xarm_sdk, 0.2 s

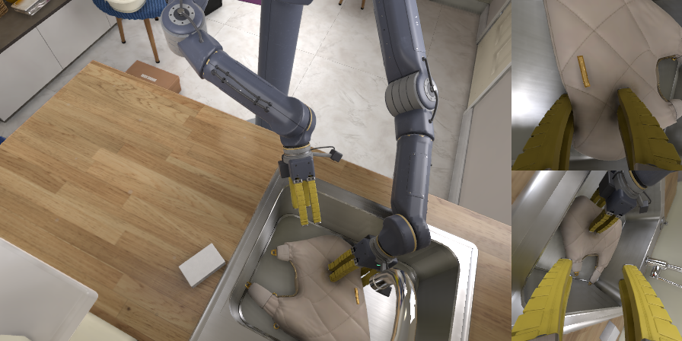R 713 284 929, 57 41 -72, 67 28 69, 79. L 783 444 767, 34 -27 -90, 23 -91 35, 68. Camera 1042 239 1656, -48 -14 -87, -33 94 3
right.set_servo_cartesian([713.1, 283.7, 929.3, 136.0, -6.4, 119.0])
right.set_gripper_position(608)
left.set_servo_cartesian([782.9, 443.6, 767.2, 158.6, -14.4, 19.6])
left.set_gripper_position(523)

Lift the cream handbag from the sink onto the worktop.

right.set_servo_cartesian([713.5, 283.9, 928.8, 136.1, -6.4, 119.0])
right.set_gripper_position(602)
left.set_servo_cartesian([781.9, 443.6, 760.2, 159.6, -14.4, 19.3])
left.set_gripper_position(449)
